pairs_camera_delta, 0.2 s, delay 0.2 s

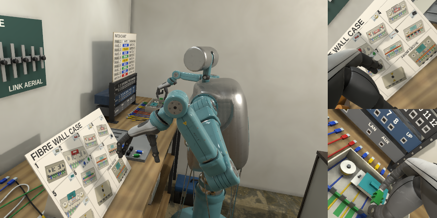R -20 -90 1860, -9 95 30, -98 -14 14, 21, tips 15 22 124, 15 71 125, 7 44 63. L -79 151 745, -8 95 30, 97 14 -18, 96, tips 15 12 123, 21 -106 124, 4 -106 125. Base. Camera 574, 8 -95 -30

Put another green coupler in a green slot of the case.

R: position x=+19 y=+3 z=+67 rotation rx=+0.4 ry=+0.0 rz=+0.1 grip=-14 thumb thumb_x=+1 thumb_y=+12 thumb_z=-3 index index_x=+2 index_y=-13 index_z=-3 middle middle_x=+0 middle_y=+0 middle_z=+0 | L: position x=+0 y=+0 z=+0
